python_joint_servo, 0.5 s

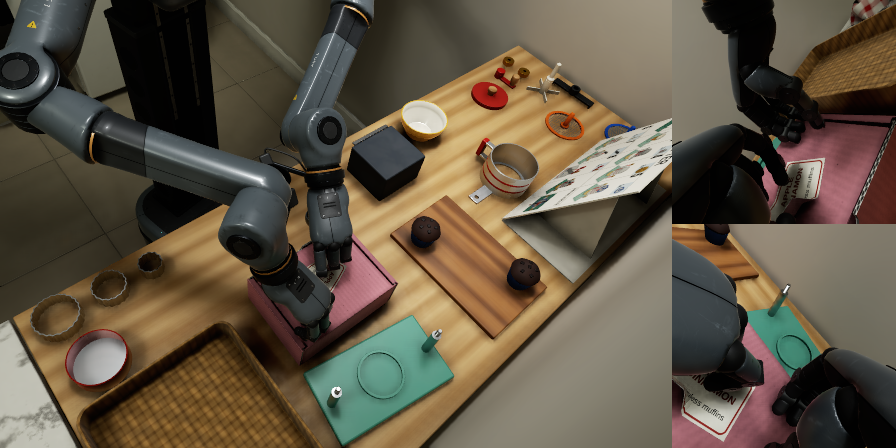R joints 41 64 -44 85 69 -59 19, 646 -358 94, -18 2 -98, 97 14 -18, 26, tips 17 26 124, 25 68 125, 6 68 124, -14 68 121. L joints 86 -1 -101 56 45 -35 67, 621 -264 93, 20 -3 -98, -75 64 -18, 13, tips 17 -26 107, 26 -68 109, 6 -44 75, -13 -41 67. Torso joints 726. Base. Camera 820 -635 819, -26 51 -82, 78 62 13
right.servo_j([0.715, 1.114, -0.774, 1.484, 1.196, -1.028, 0.328])
right.gripper.move(0.026)
right.move_thumb(0.017, 0.026, 0.124)
right.move_index(0.025, 0.068, 0.125)
right.move_middle(0.006, 0.068, 0.124)
right.move_ring(-0.014, 0.068, 0.121)
left.servo_j([1.503, -0.011, -1.765, 0.978, 0.787, -0.610, 1.177])
left.gripper.move(0.013)
left.move_thumb(0.017, -0.026, 0.107)
left.move_index(0.026, -0.068, 0.109)
left.move_middle(0.006, -0.044, 0.075)
left.move_ring(-0.013, -0.041, 0.067)
torso.move(0.726)
base.move(0.000, 0.000, 0.000)

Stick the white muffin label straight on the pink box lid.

right.servo_j([0.718, 1.085, -0.793, 1.438, 1.212, -1.033, 0.299])
right.gripper.move(0.037)
right.move_index(0.026, 0.077, 0.126)
right.move_middle(0.006, 0.082, 0.128)
right.move_ring(-0.015, 0.069, 0.121)
left.servo_j([1.477, -0.045, -1.748, 0.929, 0.749, -0.648, 1.259])
left.move_thumb(0.017, -0.026, 0.108)
left.move_index(0.026, -0.067, 0.109)
left.move_middle(0.006, -0.044, 0.074)
left.move_ring(-0.013, -0.040, 0.066)
torso.move(0.725)
